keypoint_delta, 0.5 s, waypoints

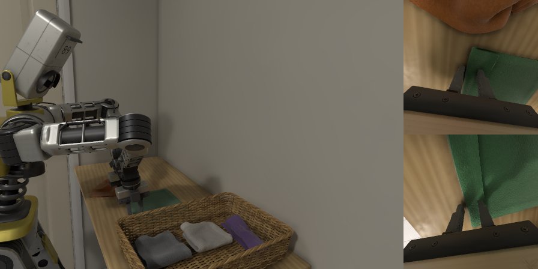R -225 513 918, 11 99 5, 87 -12 47, 30. L -303 512 1065, 10 99 5, 87 -11 48, 27. Base. Camera 532, 1 21 98, 100 -4 0

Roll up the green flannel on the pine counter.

R498504499514498508489500496 L499501500488502495510499507 B500500500
